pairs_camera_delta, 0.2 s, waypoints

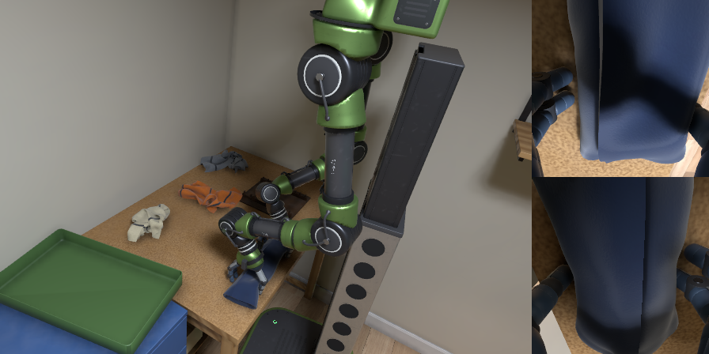R 38 269 1335, -13 84 52, -86 -36 36, 90, tips 0 -51 146, 12 62 144, -12 50 146. L -64 353 1176, -13 84 52, 86 36 -36, 83, tips 0 51 146, 12 -49 147, -12 -49 147. Base. Camera 939, 13 -84 -52

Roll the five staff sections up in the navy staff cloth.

R: position x=-3 y=-1 z=+0 grip=-7 thumb thumb_x=+0 thumb_y=+0 thumb_z=+0 index index_x=+0 index_y=-13 index_z=+2 middle middle_x=+0 middle_y=-1 middle_z=+0 | L: position x=-3 y=-2 z=+1 rotation rx=+0.0 ry=+0.0 rz=+0.0 grip=-2 thumb thumb_x=+0 thumb_y=+0 thumb_z=+0 index index_x=+0 index_y=+1 index_z=+0 middle middle_x=+0 middle_y=+1 middle_z=+0 | base forward=+0 left=+0 turn_left=+0.0
